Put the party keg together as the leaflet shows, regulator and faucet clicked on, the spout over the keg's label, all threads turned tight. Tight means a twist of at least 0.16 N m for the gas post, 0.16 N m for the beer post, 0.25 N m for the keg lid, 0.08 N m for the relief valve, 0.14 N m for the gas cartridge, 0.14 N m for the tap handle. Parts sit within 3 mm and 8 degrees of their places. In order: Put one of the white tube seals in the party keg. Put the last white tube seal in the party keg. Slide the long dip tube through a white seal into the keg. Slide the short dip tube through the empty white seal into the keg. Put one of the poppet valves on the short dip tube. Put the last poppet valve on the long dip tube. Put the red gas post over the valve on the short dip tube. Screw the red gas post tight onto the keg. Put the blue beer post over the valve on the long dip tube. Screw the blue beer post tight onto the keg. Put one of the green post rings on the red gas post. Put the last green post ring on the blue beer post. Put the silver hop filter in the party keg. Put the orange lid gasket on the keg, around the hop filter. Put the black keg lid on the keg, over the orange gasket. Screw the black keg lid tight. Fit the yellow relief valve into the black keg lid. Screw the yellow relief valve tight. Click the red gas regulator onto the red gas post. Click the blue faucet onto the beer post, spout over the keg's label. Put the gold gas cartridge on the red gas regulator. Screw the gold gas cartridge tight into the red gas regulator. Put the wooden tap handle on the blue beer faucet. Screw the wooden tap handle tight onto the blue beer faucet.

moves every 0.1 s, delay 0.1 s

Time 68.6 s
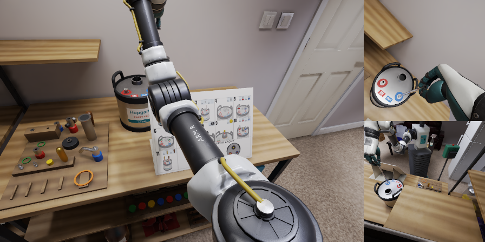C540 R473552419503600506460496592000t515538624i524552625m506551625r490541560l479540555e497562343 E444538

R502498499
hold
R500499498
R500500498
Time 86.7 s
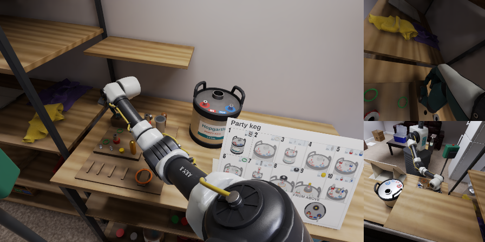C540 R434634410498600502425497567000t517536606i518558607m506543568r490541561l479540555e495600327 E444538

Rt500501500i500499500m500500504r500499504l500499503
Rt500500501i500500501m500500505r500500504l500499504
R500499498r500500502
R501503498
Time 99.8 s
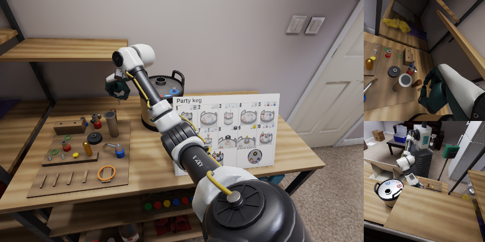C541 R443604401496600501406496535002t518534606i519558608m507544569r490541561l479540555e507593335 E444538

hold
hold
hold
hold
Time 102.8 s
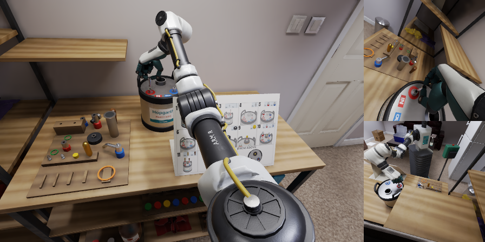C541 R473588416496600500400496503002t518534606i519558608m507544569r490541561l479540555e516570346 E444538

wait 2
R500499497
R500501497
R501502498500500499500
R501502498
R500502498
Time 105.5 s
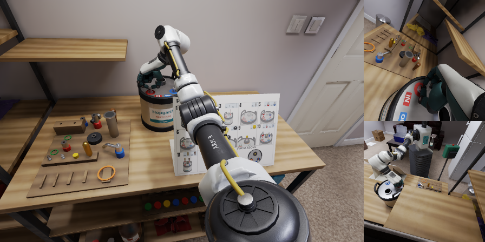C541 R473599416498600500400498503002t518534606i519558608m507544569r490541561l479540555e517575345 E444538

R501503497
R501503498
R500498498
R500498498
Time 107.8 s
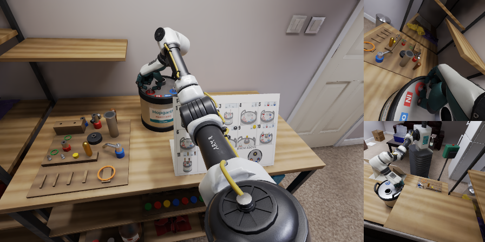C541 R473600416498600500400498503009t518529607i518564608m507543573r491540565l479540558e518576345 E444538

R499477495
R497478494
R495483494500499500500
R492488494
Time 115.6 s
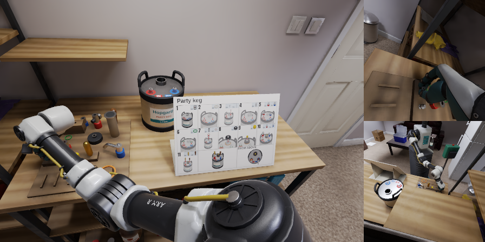C540 R387640353500600500402500520003t515536624i524552626m507556626r490540565l478539559e470605298 E444538

Rt501504499r500500497
hold
Ri499496498m499496498r500501498l500501498
R500492499
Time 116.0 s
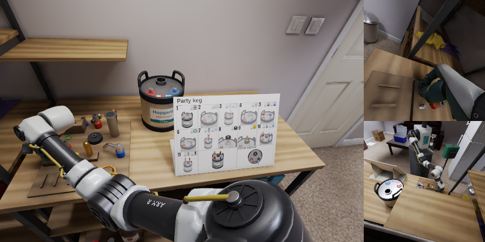C540 R387640353500600500402500520002t515537624i525552626m507555626r490540562l479539556e470605298 E444538

R500481499
R505471502t501505499i499499500m500498499r500501499
R513469507
R525471516
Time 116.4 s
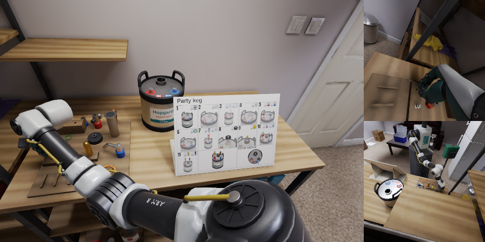C540 R388633354500600501402499520001t515537624i524552626m506555626r490541561l479540555e469604299 E444538

R535472524
R543474530
R547475532500501500500
R547476532500502500500
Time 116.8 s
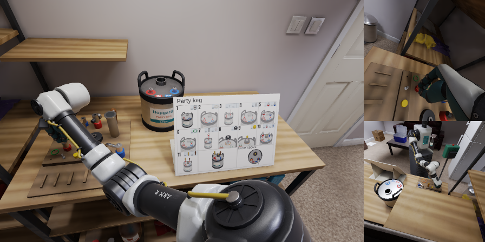C540 R401623363499600501402499520001t515537624i524552626m506555626r490541561l479540555e475605306 E444538

R548477532500504500500
R548477532500504500500
R547477532500504500500
R546476532500504500500
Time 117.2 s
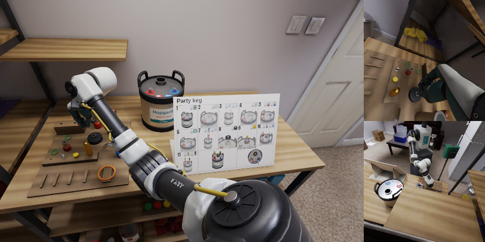C540 R419615376499600501403499525001t515537624i524552626m506555626r490541561l479540555e488605318 E444538

R546476532500505499500
R547474532500505499500
R546474531500505500500
R546473531500504500500
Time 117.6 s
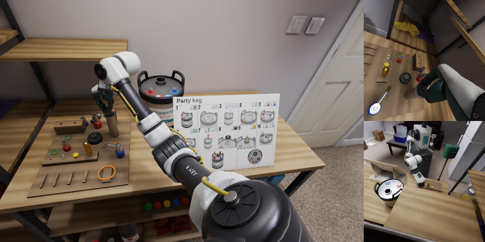C540 R437606389500600501405500531001t516537624i524552626m506555626r490541561l479540555e501600329 E444538

R546473531500504500500
R545471531500503500500
R544471531500503500500
R544470530t499504499i499497499
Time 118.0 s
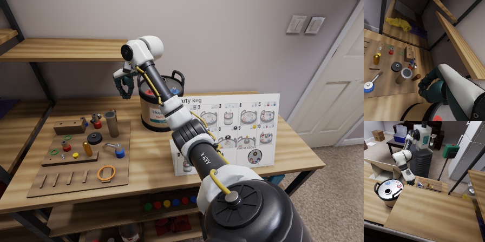C540 R454596402500600501406499535001t516537624i524552626m506555626r490541561l479540555e514592338 E444538

R543471529
R538475526
R531484520
R520496513
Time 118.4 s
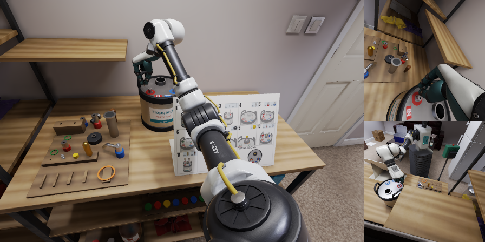C541 R469587413500600501407499536001t515537624i524551626m506555626r490541561l479540555e521581344 E444538

R511506506
R503510501
hold
hold
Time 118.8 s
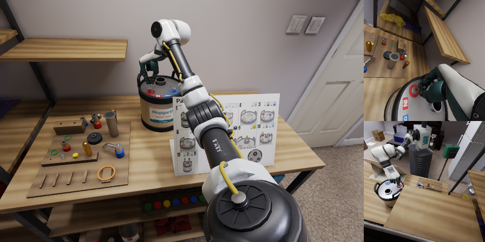C541 R473589416500600501407500536001t515537624i524551626m506555626r490541561l479540555e523579344 E444538

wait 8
R500498497
hold
hold
hold
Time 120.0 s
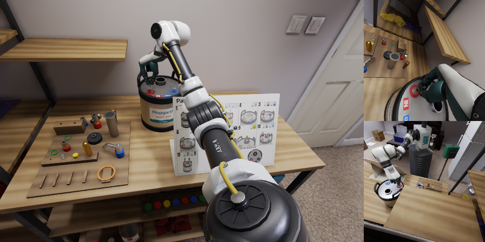C541 R473590416500600501407500536001t515537624i524551626m506555626r490541561l479540555e524579344 E444538

R501499497500500501500
R501500496499500502500
R501501496498500502500
R501502496498500502500
R501501496499500502500
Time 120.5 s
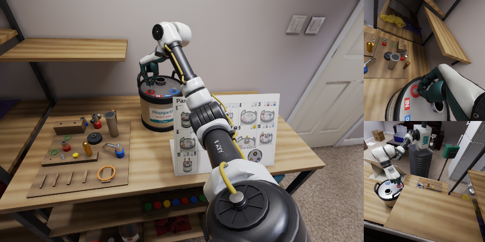C541 R473590415498600499407498536001t515537624i524551626m506555626r490541561l479540555e525579344 E444538

R501500497
R501500498
R500502498
R500503498
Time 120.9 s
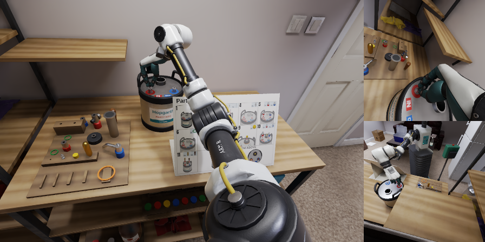C541 R473591414496600499407497536001t515537624i524551626m506555626r490541561l479540555e527580344 E444538

R500503498
R501503498
R500498498
R500496499
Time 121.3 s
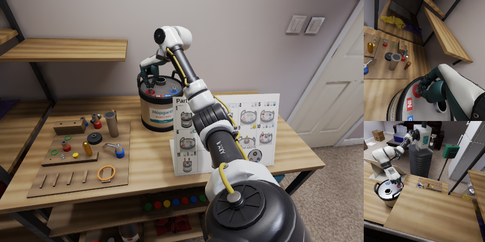C540 R473593415496600499407497536001t515537624i524551626m506555625r490541561l479540555e528581344 E444538

hold
hold
hold
hold
R501495498
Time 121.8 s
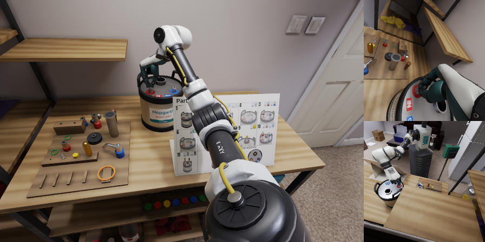C541 R473592414496600498407497536001t515537624i524551626m506555626r490541561l479540555e527580344 E444538

R501492498
R501492498
hold
R500498498
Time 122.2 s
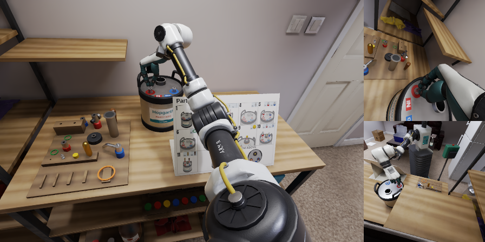C541 R473590414496600499407497536001t515537624i524551626m506555626r490541561l479540555e527580344 E444538

hold
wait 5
R501500499499500501500
R501501500
R501502501
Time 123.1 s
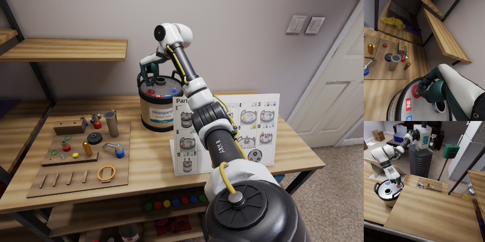C540 R473591415496600498407497536001t515537624i524551626m506555626r490541561l479540555e527580344 E444538

R500500500499500500500
R500500499
R500499498t501505498i500499499
R500501498
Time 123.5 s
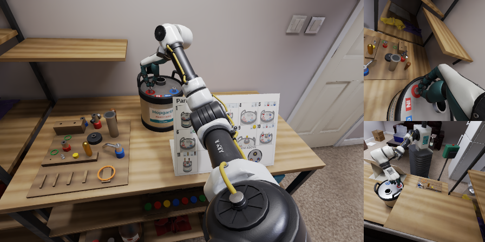C541 R473592415496600496407497537001t515537624i524551626m506555626r490541561l479540555e526579344 E444538

R501502498
R501503498
R501504498
R500498498
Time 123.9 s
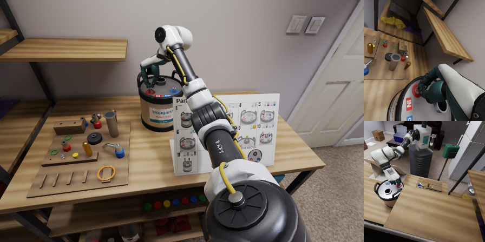C540 R473593415496600497407497537000t515538624i524551625m506555626r490541561l479540555e526580344 E444538

hold
hold
hold
hold
hold
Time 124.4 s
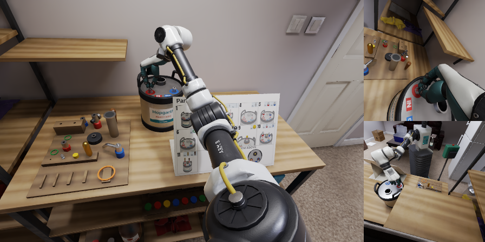C541 R473593415496600496407497537000t515538624i524551625m506556626r490541561l479540555e526580344 E444538

R501494498
R501492498
R500492498
hold
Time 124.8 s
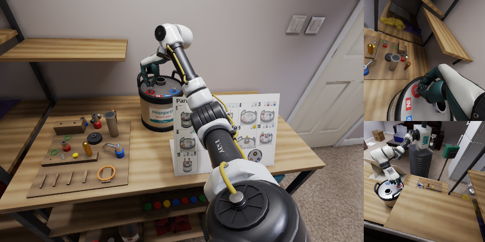C541 R473591415496600496407497537000t515538624i524551625m506556626r490541561l479540555e526579344 E444538

Rt500503499m500496498
hold
hold
hold
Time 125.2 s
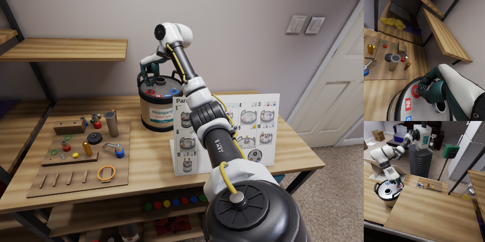C541 R473591415496600496407497537001t515538624i524551625m506555625r490541561l479540555e526579344 E444538

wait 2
R501499498501500501500
R501500498502500501500
R502501497502500501500
R502501497502500502500
